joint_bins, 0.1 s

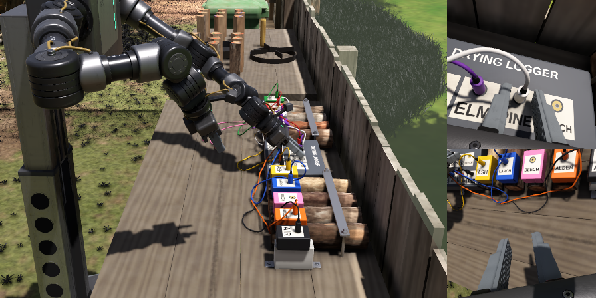R joints 70 78 -69 115 -62 5 -69, 478 -401 1145, 33 41 -85, 33 -89 -30, 27. L joints 55 0 -82 49 -11 -50 -89, 728 16 931, 74 0 -67, 0 -100 1, 27. Torso joints 917. Base. Camera 537 -1652 1701, -3 91 -42, 100 4 0

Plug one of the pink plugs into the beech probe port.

128 128 128 128 128 128 128 62 123 129 136 131 135 125 115 62 128 128 128 128
